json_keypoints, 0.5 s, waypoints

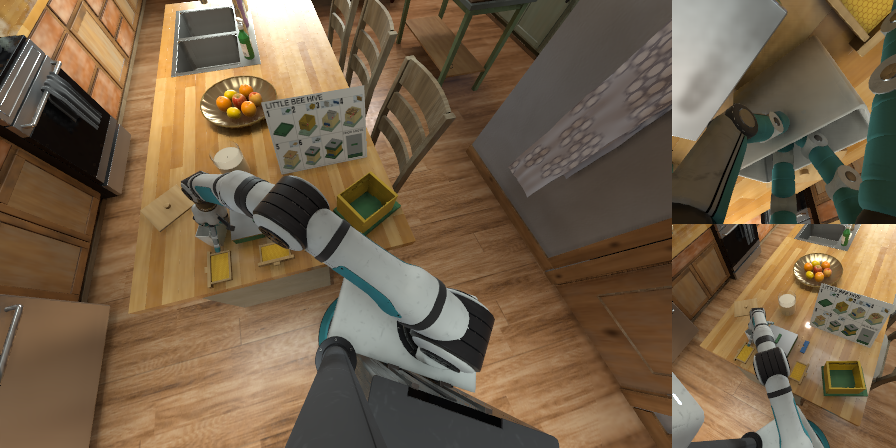R 213 745 95, -8 29 -95, -25 92 30, 0, tips 0 -7 144, 105 -34 136, 6 6 147, -5 5 149, -107 -35 134. Base. Camera -1 209 858, 40 12 -91, 29 -96 0
{"arm": {"points": [222.1, 710.1, 210.0, 215.5, 735.5, 92.5, 210.4, 753.9, 98.4], "thumb": [0.0, -6.5, 144.3], "index": [104.7, -33.9, 136.4], "middle": [6.3, 6.0, 147.3], "ring": [-4.6, 5.2, 148.7], "little": [-107.2, -34.7, 134.1]}, "base": [0.0, 0.0, 0.000]}

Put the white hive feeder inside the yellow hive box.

{"arm": {"points": [222.1, 709.3, 241.7, 218.6, 724.0, 120.6, 207.3, 765.4, 134.3], "thumb": [0.0, 17.5, 126.3], "index": [100.4, -32.5, 139.5], "middle": [-10.9, -15.5, 125.5], "ring": [13.9, -20.1, 126.9], "little": [-99.0, -32.0, 140.0]}, "base": [-0.1, 0.2, 0.000]}
